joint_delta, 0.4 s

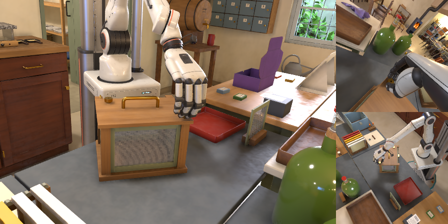R joints -2 6 122 1 18 -13, 611 46 951, -1 0 -100, 100 8 -1, 16, tips 22 50 175, 30 86 177, 6 89 178, -18 83 173, -39 86 155. Torso joints 496. Base. Camera 1295 -445 1282, -79 48 -38, 49 87 8

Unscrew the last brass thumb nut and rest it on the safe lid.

R544517481782566056485t496513496i499493498m500494498r500500500l500500500 B500500500
